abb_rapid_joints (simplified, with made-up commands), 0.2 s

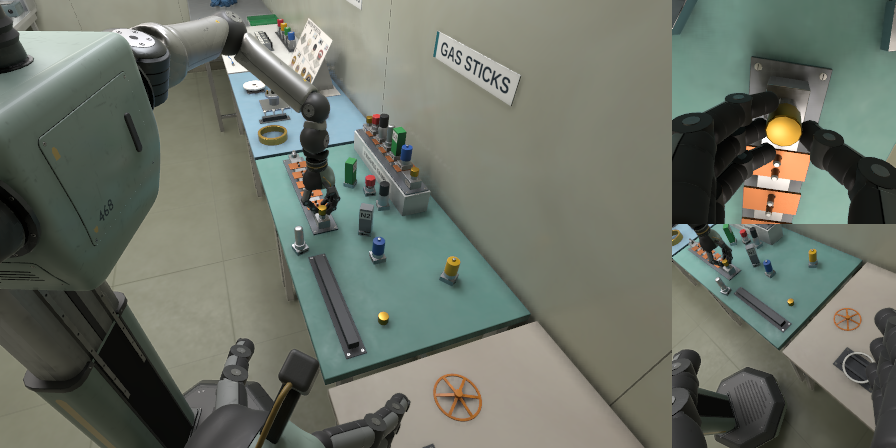R joints -15 80 43 125 -69 39 166, 422 -273 462, 25 77 -58, 91 -39 -13, 126, tips 0 -75 145, 23 74 147, 0 74 147, -23 74 147. L joints 70 82 -103 109 -57 -14 137, 373 463 71, 5 1 -100, -91 -41 -5, 20, tips 0 19 145, 23 -13 146, 0 -18 147, -23 -13 146. Torso joints 894. Base. Camera 450 -426 798, -3 75 -67, 100 4 0
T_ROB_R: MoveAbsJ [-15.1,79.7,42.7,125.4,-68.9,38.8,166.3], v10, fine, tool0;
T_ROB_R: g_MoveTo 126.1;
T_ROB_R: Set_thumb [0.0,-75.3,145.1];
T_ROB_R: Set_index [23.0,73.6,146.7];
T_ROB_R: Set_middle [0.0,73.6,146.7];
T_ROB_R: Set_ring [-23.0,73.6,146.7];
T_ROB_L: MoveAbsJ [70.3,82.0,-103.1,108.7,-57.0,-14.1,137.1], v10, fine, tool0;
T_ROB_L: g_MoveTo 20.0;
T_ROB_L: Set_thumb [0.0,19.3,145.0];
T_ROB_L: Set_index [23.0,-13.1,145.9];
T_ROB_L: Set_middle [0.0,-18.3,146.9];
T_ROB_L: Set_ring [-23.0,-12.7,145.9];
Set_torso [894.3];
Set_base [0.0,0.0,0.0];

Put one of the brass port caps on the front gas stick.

T_ROB_R: MoveAbsJ [-15.1,79.7,42.6,125.3,-68.9,38.8,166.3], v10, fine, tool0;
T_ROB_L: MoveAbsJ [70.3,81.9,-103.2,108.5,-56.8,-13.9,133.0], v10, fine, tool0;
T_ROB_L: g_MoveTo 5.2;
T_ROB_L: Set_thumb [0.0,15.3,144.0];
T_ROB_L: Set_index [23.0,-13.0,145.9];
T_ROB_L: Set_middle [0.0,-10.4,144.7];
T_ROB_L: Set_ring [-23.0,-12.5,145.9];
